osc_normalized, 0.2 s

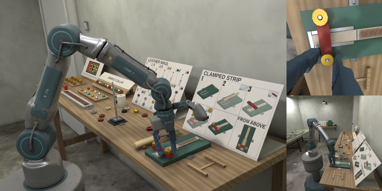R 390 -370 870, 8 -6 -100, 81 -58 10, 36. Camera -395 -1073 1434, 65 69 -30, 71 -70 -9

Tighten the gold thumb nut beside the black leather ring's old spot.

[0.019, 0.041, 0.004, -0.001, 0.007, 0.649, 0.20]
